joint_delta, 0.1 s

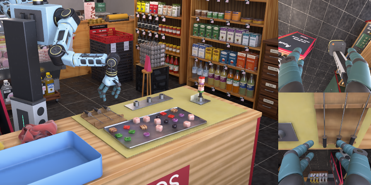R joints -52 12 77 97 62 -101 136, -12 -562 118, 8 22 -97, -93 37 0, 56, tips 19 -35 131, 19 38 131, -19 38 131, -19 -38 131. L joints 123 75 -111 111 102 -98 125, 418 341 383, 0 0 -100, 0 -100 0, 112, tips 19 66 131, 19 -66 131, -19 -66 131, -19 66 131. Torso joints 902. Base. Camera -1354 -1589 751, 80 49 -34, 53 -85 0

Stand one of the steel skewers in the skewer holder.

R515496475471478533484480t500508500i500488500m500488500r500512500 B500500500
